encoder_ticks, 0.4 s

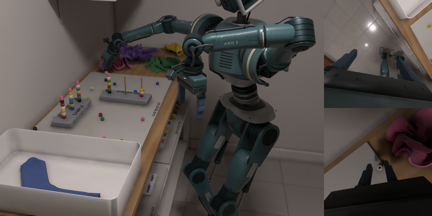R joints 47 83 -63 66 -112 52 53, 416 -735 54, 26 -43 -87, -86 -50 -1, 33. L joints -29 131 33 103 124 -80 32, 428 311 278, 0 0 -100, 0 -100 0, 110. Torso joints 434. Base. Camera 942 1213 805, -37 -81 -46, -91 41 1
2583,2996,1329,2800,774,2643,2646,33,1718,3538,2429,3223,3457,1136,2415,110,434,0,0,2048

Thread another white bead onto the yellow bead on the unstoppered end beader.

2572,2988,1322,2791,773,2625,2651,33,1718,3539,2429,3223,3457,1136,2415,110,434,0,0,2048
